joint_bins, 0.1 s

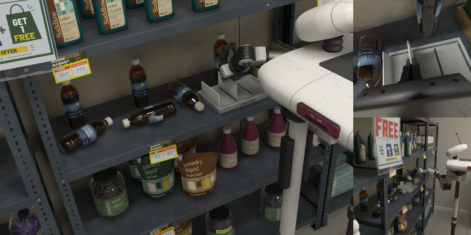R joints 66 97 -69 131 -111 83 67, 730 2 1079, 69 0 -72, 0 -100 0, 3. Torso joints 624. Base. Camera -581 787 1881, 78 -32 -54, -44 -89 -10

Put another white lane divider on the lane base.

128 127 126 128 126 127 128 0 128 128 128 128
